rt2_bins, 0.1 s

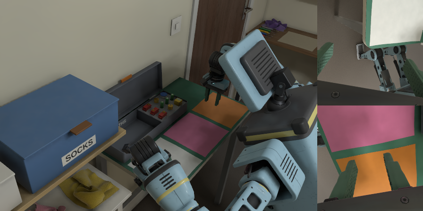R 452 -94 134, 1 0 -100, 100 -3 1, 42. L 393 439 145, 7 -44 -90, -21 -88 42, 110. Base. Camera 3 1065 966, 44 -68 -59, -82 -57 6

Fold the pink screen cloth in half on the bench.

0 128 128 128 128 128 128 157 133 116 124 123 124 118 0 128 128 128
